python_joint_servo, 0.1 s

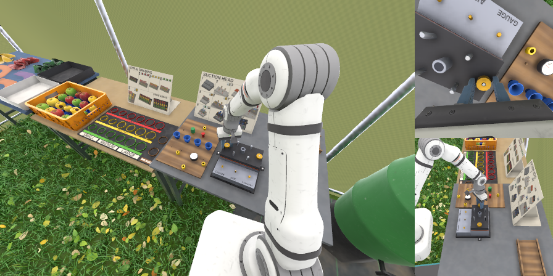R joints -26 31 114 1 35 -1, 492 215 103, 0 1 -100, -45 89 1, 36. Torso joints 530. Base. Camera -2 173 737, 62 19 -77, 29 -96 0
arm.servo_j([-0.460, 0.534, 1.987, 0.009, 0.619, -0.010])
arm.gripper.move(0.036)
torso.move(0.530)
base.move(0.000, 0.000, 0.000)

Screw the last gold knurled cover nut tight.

arm.servo_j([-0.464, 0.535, 1.983, -0.006, 0.624, -0.474])
